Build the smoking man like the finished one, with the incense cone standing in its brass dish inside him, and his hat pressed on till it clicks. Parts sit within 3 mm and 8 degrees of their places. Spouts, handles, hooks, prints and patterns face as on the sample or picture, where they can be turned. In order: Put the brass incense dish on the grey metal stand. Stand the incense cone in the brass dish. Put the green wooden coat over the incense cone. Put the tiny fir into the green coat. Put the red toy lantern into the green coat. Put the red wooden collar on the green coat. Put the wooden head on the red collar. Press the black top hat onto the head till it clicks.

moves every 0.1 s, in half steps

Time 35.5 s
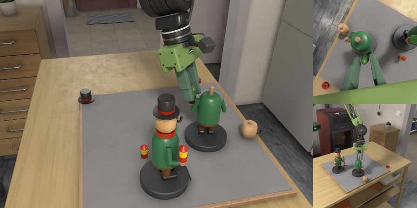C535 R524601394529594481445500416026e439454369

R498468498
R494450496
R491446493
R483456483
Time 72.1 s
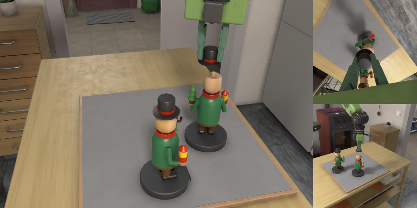C535 R530575389500600500595500469029e441447353

R516518495
R506516498
hold
R500502500
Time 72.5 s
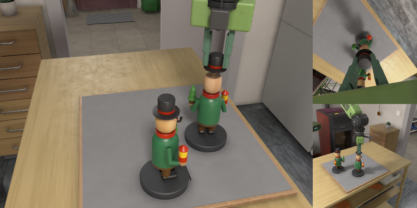C535 R532577388500600500595500469029e443449352

hold
hold
R496508500
R496518500500502500500
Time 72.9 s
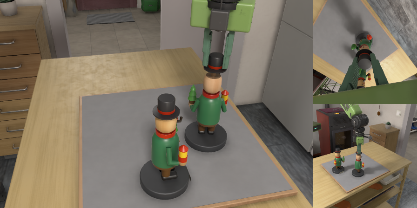C535 R532578388500600500595500469029e443449353

R498520500
R500514500500502500500
R500508500
hold
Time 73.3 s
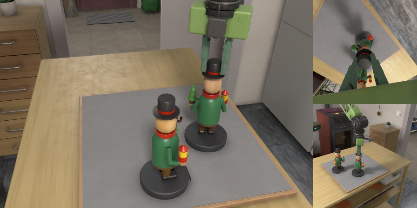C535 R531581388500600500595500468029e444451353

hold
hold
R500508500
R500516500
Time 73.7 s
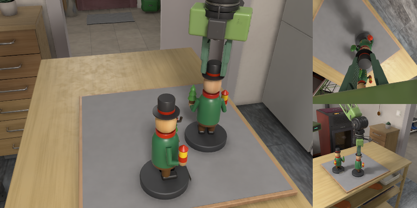C535 R531582388500600500595500468029e444451353

R500522500
R498526500
R500532500500500500490
R500536500
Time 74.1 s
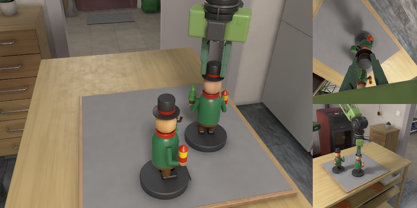C535 R531583388501600500595499468029e445451353

hold
hold
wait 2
R500534500498500502500
hold
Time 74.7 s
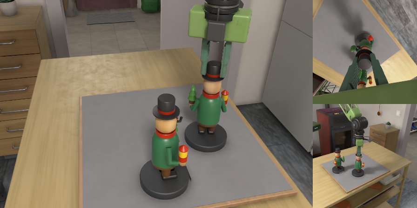C535 R531583388501600500595499468029e445452353

hold
R498524500
R498514500
R498506500
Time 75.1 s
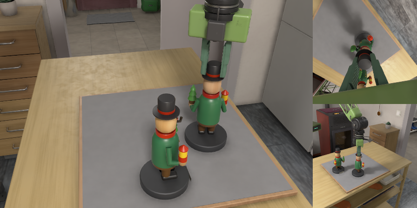C535 R531583388501600500595499468029e444451353

R500498500
R500492500
R500488500
hold
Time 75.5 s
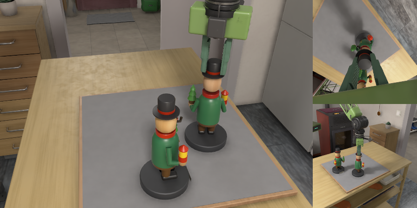C535 R531581389500600500595500468029e444451353

hold
hold
hold
R500504500
R500508500
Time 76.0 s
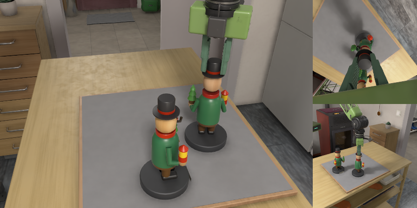C535 R531581389500600500595500468029e444451353

R500510500
R500506500
R500504500
R500502500500500500510
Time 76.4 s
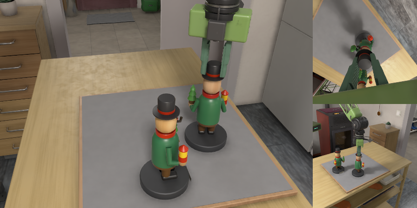C535 R531583389500600500595500468029e445451353

R500502500500500500508
hold
hold
hold
hold
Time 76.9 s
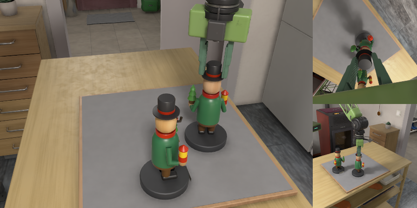C535 R531583389500600500595500468037e445451353

R500488500
R498470498
R492448497504500498503
R486436495510500497540
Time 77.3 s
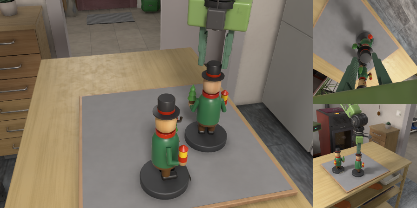C535 R530575388501600502595500468039e442448352

R471434492514500497540
R459442487518500495540
R451454484518500495540
R448462482518500495533
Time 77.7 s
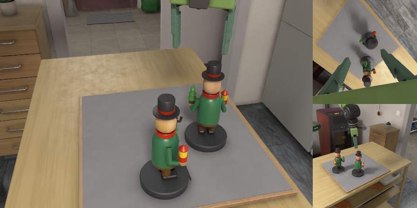C535 R523565386505599512595500468086e432434345

R457476485512500497500
R467484489508500499500
R479496494504500500500
R490502495502500500500
